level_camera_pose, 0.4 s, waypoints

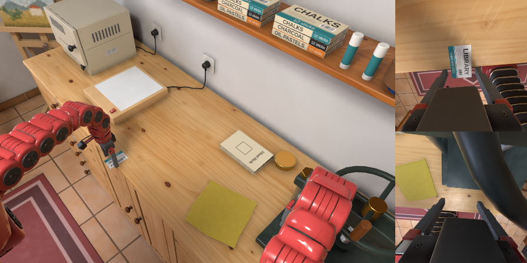R 270 766 316, 0 100 0, 68 0 -73, 80. L -356 983 724, 0 100 0, 68 -1 -73, 67. Camera 1002, 0 75 67, 100 0 0
R567692329500600500568500427080 L411746431500600500568499427067

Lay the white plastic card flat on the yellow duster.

L408748429500600500566499425067
